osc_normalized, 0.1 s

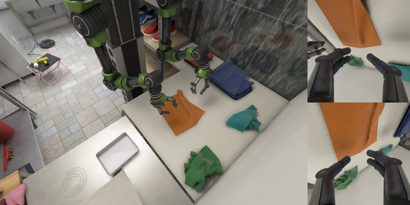R 449 -40 987, 38 51 -77, -5 84 54, 38, tips 0 -28 146, 12 27 147, -12 27 147. L 461 168 1005, 33 -52 -79, 43 82 -37, 37, tips 0 28 146, 12 -27 147, -12 -27 147. Base. Camera 765 -378 1710, -47 32 -82, 59 81 -2

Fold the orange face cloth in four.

[0.047, 0.023, 0.009, 0.055, -0.011, -0.093, 0.40, 0.000, 0.000, 0.000, 0.000, 0.000, 0.000, 0.000, 0.000, 0.000, 0.020, -0.036, 0.016, -0.084, -0.003, 0.079, 0.41, 0.000, 0.000, 0.000, 0.000, 0.000, 0.000, 0.000, 0.000, 0.000, 0.000, 0.000, 0.000]
